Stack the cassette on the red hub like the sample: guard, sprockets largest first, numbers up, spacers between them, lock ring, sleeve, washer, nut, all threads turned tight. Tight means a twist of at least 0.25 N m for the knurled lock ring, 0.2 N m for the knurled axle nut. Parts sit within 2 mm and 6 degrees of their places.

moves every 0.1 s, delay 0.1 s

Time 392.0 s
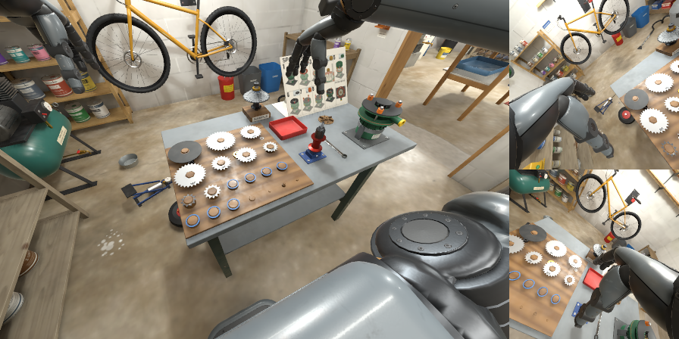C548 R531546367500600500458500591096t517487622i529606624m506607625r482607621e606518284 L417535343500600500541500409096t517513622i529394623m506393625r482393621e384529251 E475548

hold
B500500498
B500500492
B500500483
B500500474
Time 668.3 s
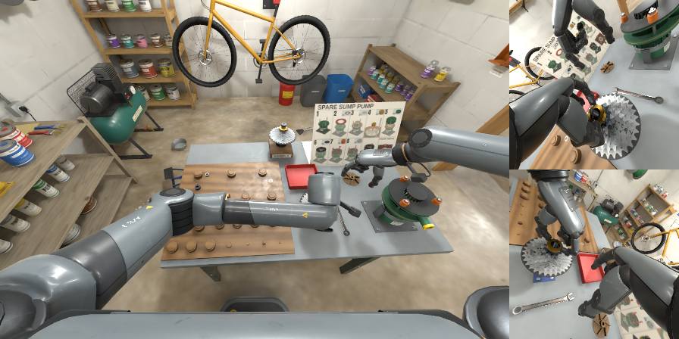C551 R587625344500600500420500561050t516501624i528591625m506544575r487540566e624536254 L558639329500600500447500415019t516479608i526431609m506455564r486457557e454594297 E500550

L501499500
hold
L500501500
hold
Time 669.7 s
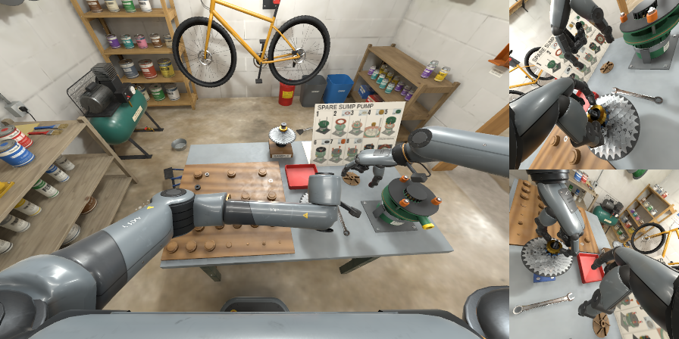C550 R588625344500600500420500561050t516501624i528591625m506544575r487540566e624536255 L558639329500600500447500415019t516479608i526431609m506455564r486457557e454595297 E500550

L500502500500506500500e496495505
L501502501500514500500
L501502501500524501500
L501502501499534501500t503489497i499510496
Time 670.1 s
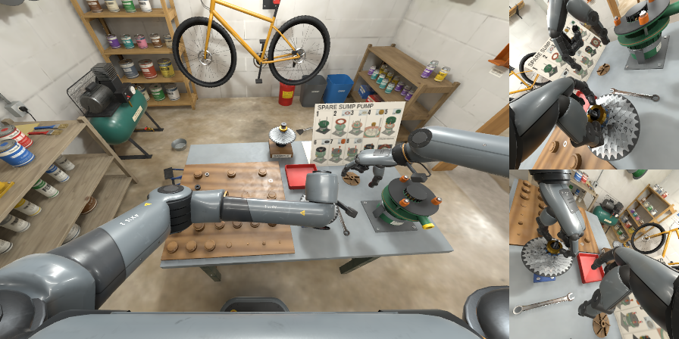C550 R588625344500600500420500561050t516501624i528591625m506544575r487540566e624536255 L558639330500600500434500425019t516479608i526431609m506455564r486457557e451591300 E500550

L502503500499542500500
L502503500499545500500
L502503500499545501500
L502503500500544501500
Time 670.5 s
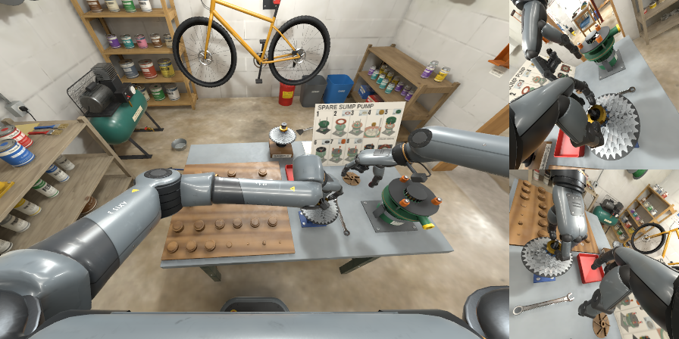C550 R588625344500600500420500561050t516501624i528591625m506544575r487540566e624536255 L559639329499600500403499477019t516479608i526431609m506455564r486457557e450580307 E500550

L502503500500542500500e521475508
L502500500499531499500
L502497500499514499500
L502496500e503495501
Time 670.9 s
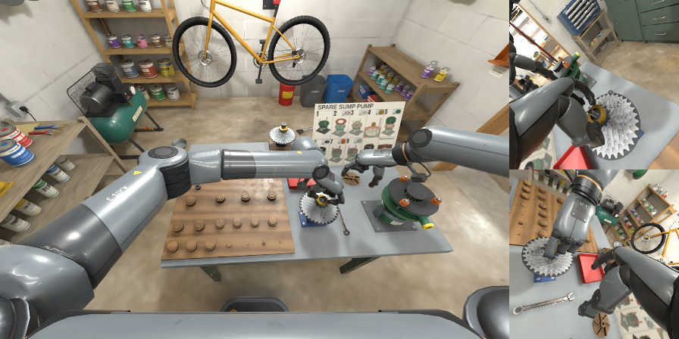C550 R588625344500600500420500561050t516501624i528591625m506544575r487540566e624536255 L559639329500600500404500528020t517479609i526431609m506455564r486457557e455573309 E500550

hold
hold
Li499509496
Lt501494498i500504498
